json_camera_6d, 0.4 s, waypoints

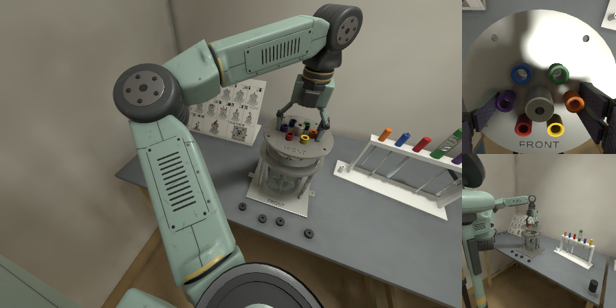R 196 -68 503, 0 71 70, 93 26 -26, 99. Base. Head 22 45. Camera 1351, 0 -71 -70
{"arm": {"position": [0.196, -0.068, 0.503], "rotation": [0.366, -0.652, 0.664, 0.931, 0.259, -0.259], "gripper": 0.099}, "base": [0.000, 0.000, 0.000], "head": [0.378, 0.778]}

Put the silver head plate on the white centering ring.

{"arm": {"position": [0.195, -0.065, 0.505], "rotation": [0.360, -0.650, 0.669, 0.933, 0.254, -0.256], "gripper": 0.089}, "base": [0.000, 0.000, 0.000], "head": [0.378, 0.778]}
